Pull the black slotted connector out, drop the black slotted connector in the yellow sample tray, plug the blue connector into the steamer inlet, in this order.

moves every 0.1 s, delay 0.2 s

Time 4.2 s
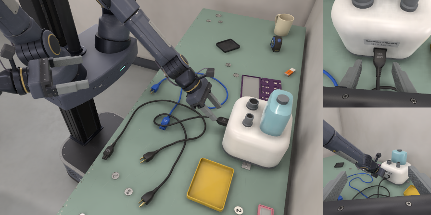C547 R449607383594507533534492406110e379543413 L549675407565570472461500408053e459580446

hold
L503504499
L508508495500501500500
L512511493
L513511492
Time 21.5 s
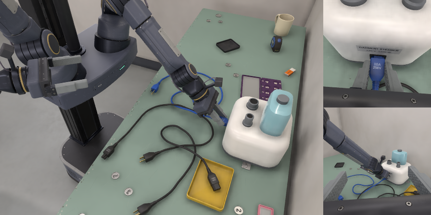C547 R448607384594507533534492406110e379543412 L555682402564572474461501408025e470585445

hold
hold
L508498497
L505498499
L502498500
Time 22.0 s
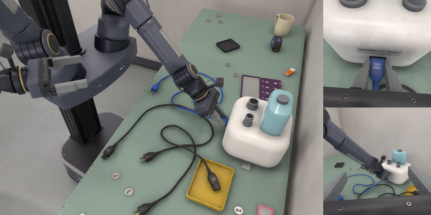C547 R448607384594507533534492406110e379543412 L555682402564572474461501408025e470584445

L499498501
L499498502
hold
hold
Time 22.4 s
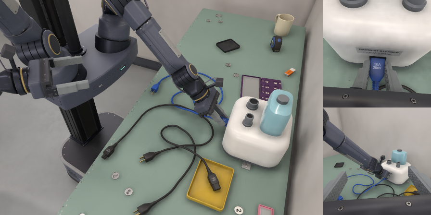C547 R449607383594507534534492406110e379543412 L555682402564571473460501408025e468585445

L499498502500500500529
hold
hold
hold
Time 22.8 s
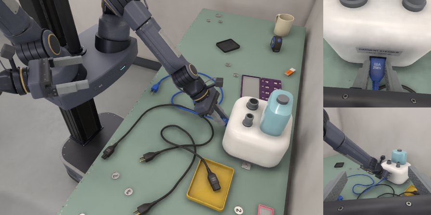C547 R449607383594507533534492406110e379543413 L555682402564572473460501408025e468585445

hold
L499500501
hold
hold
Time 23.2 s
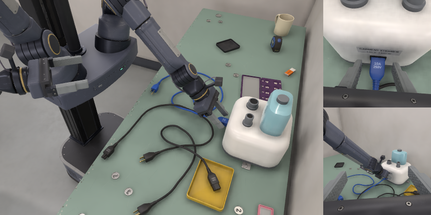C547 R448607383594507533534492406110e379543412 L555682403564571473460501408054e468585445

L497496502
L491490505
L484481508
L477473511e481474513
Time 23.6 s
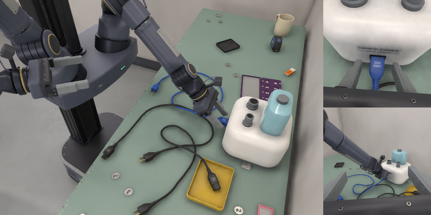C547 R449607383594507533534492406110e379543412 L553680403565571473460501408054e466583445

L473467513e478469518
L471465515e477467522
L472465515e478467525
L474467513e482470526
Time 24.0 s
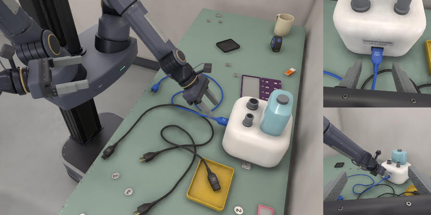C547 R448607383594507534534492406110e379543413 L542667408565571473460501408054e456570452

L477472511e486475524
L482478509e489481521
L488485507e493488515
L495493504e498495507
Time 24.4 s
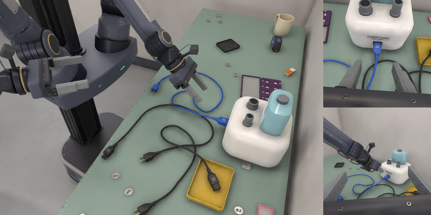C547 R448607383594507534534492406110e379543412 L532655412564571473460501408054e449559463

Le500499501
hold
hold
hold
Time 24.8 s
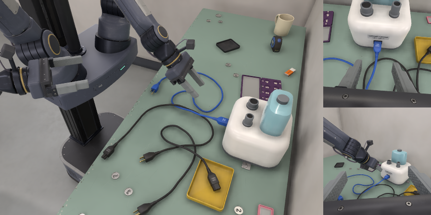C547 R449607383594507533534492406110e379543412 L531653413564572473460501408054e448558464

hold
hold
hold
hold
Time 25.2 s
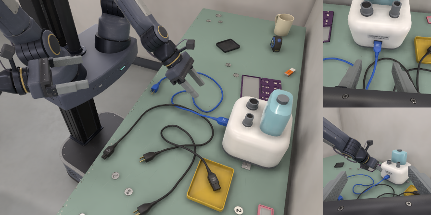C547 R448607383594507533534492406110e379543413 L531653413564572473460501408054e448558464

hold
hold
hold
hold
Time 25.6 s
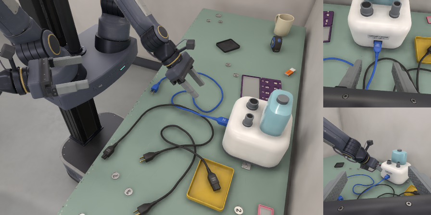C547 R448607383594507533534492406110e379543413 L531653413564572473460501408054e448558464

done
